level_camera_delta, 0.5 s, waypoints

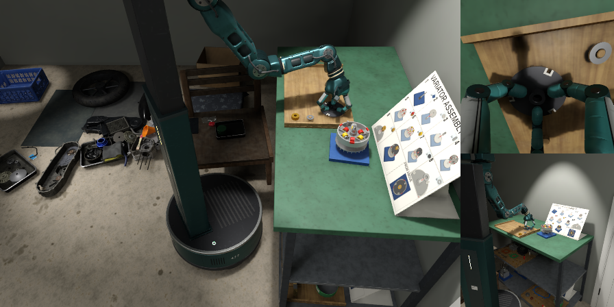R 372 941 1139, 0 100 0, -72 0 69, 37, tips 0 -27 136, 23 13 136, -23 13 136. Base. Camera 964, -4 72 69, 100 6 0

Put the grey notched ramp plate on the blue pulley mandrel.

R499501500501499500484t500510500i491495500m509495500 B500500500
